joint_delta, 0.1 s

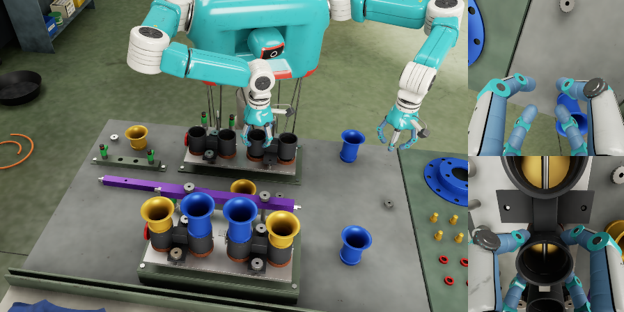R joints 96 38 -89 108 -86 73 -29, 391 -69 119, 1 1 -100, 46 -89 0, 49, tips 0 -32 122, 30 0 122, 0 30 122, -32 0 122. L joints 85 64 -82 93 -82 81 6, 502 298 147, -1 0 -100, 78 -63 -1, 34, tips 0 24 123, 25 0 123, 0 -24 123, -24 0 123. Torso joints 429. Base. Camera 1277 -297 916, -71 13 -69, 17 99 0

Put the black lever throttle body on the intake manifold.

R495499498500492494502485t500536478i455498466m498454466r549498463 L500500500501500500500501t500500500i500500500m500500499r500500500 B500500500
